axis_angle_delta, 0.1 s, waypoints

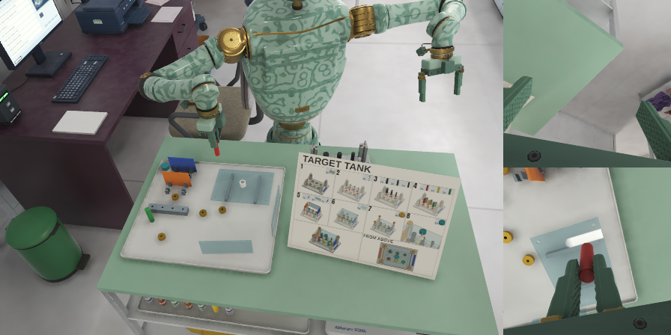R 381 -369 182, 1 0 -100, -90 44 -1, 15. L 428 378 231, 38 0 -92, 0 100 0, 110. Base. Camera 1342 -380 1056, -68 9 -73, 21 97 -8

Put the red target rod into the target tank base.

right position: 3.1 9.4 0.0; rotation: -0.41 -0.79 0.46 0.6; gripper: 0.0
left position: 0.0 0.0 0.0; rotation: 0.22 0.67 -0.71 0.5
base: 0.0 0.0 0.0
